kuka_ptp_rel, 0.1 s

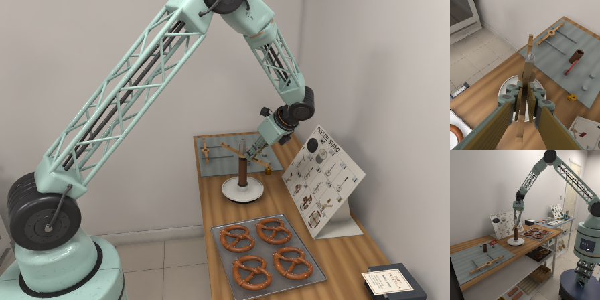R joints 66 42 102 -134 -56 -136, 515 -593 213, 49 36 -79, 59 -81 0, 10. Torso joints 155. Base. Camera -647 -336 862, 88 -11 -47, -14 -99 -2

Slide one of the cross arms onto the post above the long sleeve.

PTP_REL {A1 -0.01, A2 0.31, A3 0.10, A4 0.22, A5 0.29, A6 -0.37}
GRIP(0.0)
